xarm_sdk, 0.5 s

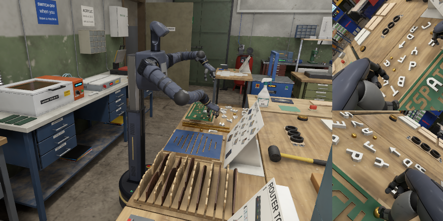R 498 18 54, -1 20 -98, 97 25 4, 17, tips 15 24 124, 15 70 125, 7 44 74, -10 40 66, -22 39 60. L 422 291 274, 1 0 -100, -95 30 -1, 31, tips 15 -15 125, 15 -79 126, 6 -44 74, -10 -40 66, -22 -39 60. Base. Camera 621 -1649 653, -27 91 -32, 96 29 2
right.set_servo_cartesian([497.6, 18.5, 53.9, 177.8, -11.6, 104.8])
right.set_gripper_position(152)
right.move_thumb(14.5, 24.5, 123.6)
right.move_index(15.4, 69.6, 125.3)
right.move_middle(6.6, 43.7, 73.9)
right.move_ring(-9.8, 40.3, 66.3)
right.move_little(-21.7, 38.9, 59.6)
left.set_servo_cartesian([422.4, 290.8, 274.3, -179.6, -0.1, -107.4])
left.set_gripper_position(275)
left.move_thumb(15.0, -15.2, 124.5)
left.move_index(14.9, -78.8, 125.8)
left.move_middle(6.4, -43.7, 73.8)
left.move_ring(-9.8, -40.0, 65.8)
left.move_little(-21.5, -38.7, 59.6)
base.move(0.0, 0.0, 0.0)

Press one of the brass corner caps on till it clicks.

right.set_servo_cartesian([491.8, 16.8, 56.8, 178.1, -11.3, 104.6])
right.set_gripper_position(164)
right.move_thumb(15.5, 23.3, 124.8)
right.move_index(15.4, 69.0, 125.2)
right.move_middle(6.5, 43.4, 73.7)
right.move_little(-21.5, 38.9, 59.7)
left.set_servo_cartesian([424.9, 291.6, 272.9, -179.8, -0.2, -107.4])
left.move_thumb(15.1, -15.3, 124.5)
left.move_middle(6.4, -43.7, 73.9)
left.move_ring(-9.8, -40.0, 65.7)
left.move_little(-21.3, -38.7, 59.6)
